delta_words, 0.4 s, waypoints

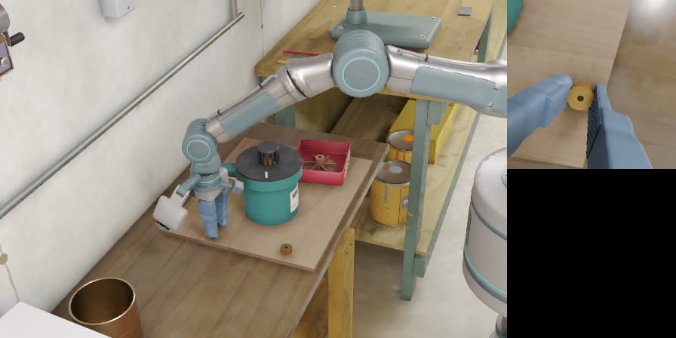R -159 981 1229, 0 100 0, -47 0 -88, 23. Base. Camera 1017, -4 55 83, 100 6 0

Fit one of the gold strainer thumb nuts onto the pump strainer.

R up 60 ccw 21 close 23 B500500500
